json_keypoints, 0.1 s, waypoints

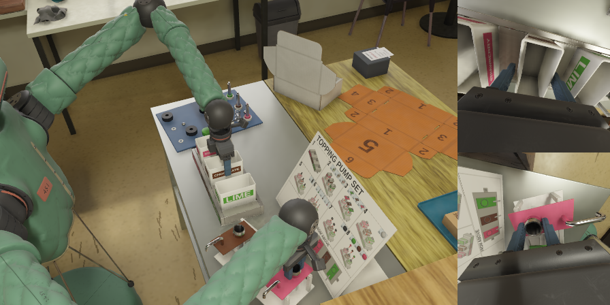R 801 -375 107, 0 0 -100, -84 -55 0, 34. L 683 62 92, 0 0 -100, 17 -98 0, 72. Camera 597 -959 1082, 8 73 -68, 99 -16 -6
{"right": {"points": [801.5, -375.7, 226.6, 824.1, -360.3, 106.6, 778.4, -390.0, 106.5]}, "left": {"points": [683.7, 61.8, 211.8, 691.5, 16.2, 91.9, 675.5, 106.9, 91.8]}}

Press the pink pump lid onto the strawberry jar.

{"right": {"points": [801.3, -375.5, 227.1, 821.0, -362.2, 107.1, 781.4, -388.1, 107.1]}, "left": {"points": [683.6, 62.2, 212.3, 692.2, 16.5, 92.5, 675.1, 107.0, 92.1]}}
